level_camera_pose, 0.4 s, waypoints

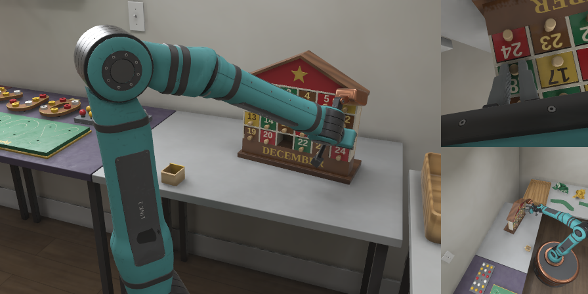R 350 535 1165, 40 55 73, -88 0 48, 13. Base. Camera 671, 0 43 90, 100 -1 0
R588634541540555573412500548013 B500500500

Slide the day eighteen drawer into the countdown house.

R589634543541551576412500548030
